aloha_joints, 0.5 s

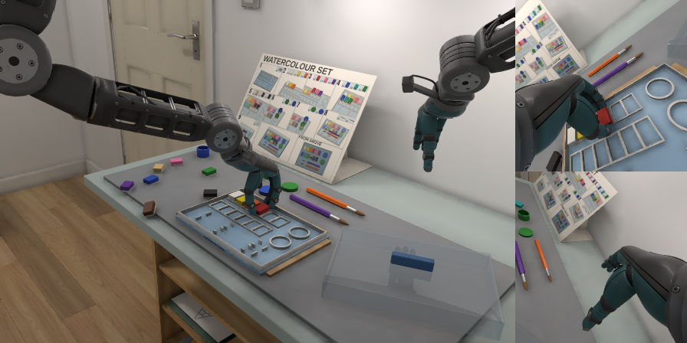R joints 3 84 -66 130 -14 -42 91, 286 -309 179, -1 0 -100, 99 14 -1, 96, tips 15 -12 123, 21 106 124, 4 106 125, -13 107 122. L joints -28 12 -42 100 -29 -38 30, 220 4 38, -1 1 -100, -89 45 1, 34, tips 15 -22 124, 24 -70 126, 6 -71 125, -10 -42 56. Torso joints 556. Base. Camera -618 -257 507, 87 28 -41, 32 -95 3
[-0.483, 0.213, -0.724, 1.740, -0.501, -0.662, 0.519, 0.35, 0.015, -0.022, 0.124, 0.024, -0.070, 0.126, 0.006, -0.071, 0.125, -0.010, -0.042, 0.056, 0.052, 1.465, -1.149, 2.274, -0.241, -0.725, 1.584, 1.00, 0.015, -0.012, 0.123, 0.021, 0.106, 0.124, 0.004, 0.106, 0.125, -0.013, 0.107, 0.122, 0.556, 0.000, 0.000, 0.000]

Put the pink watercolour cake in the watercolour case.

[-0.380, 0.459, -0.701, 1.871, -0.163, -0.681, 0.386, 0.38, 0.015, -0.021, 0.124, 0.024, -0.073, 0.126, 0.006, -0.071, 0.126, -0.010, -0.040, 0.062, 0.052, 1.465, -1.149, 2.274, -0.241, -0.725, 1.584, 1.00, 0.015, -0.012, 0.123, 0.021, 0.106, 0.124, 0.004, 0.106, 0.125, -0.013, 0.107, 0.122, 0.556, 0.000, 0.000, 0.000]
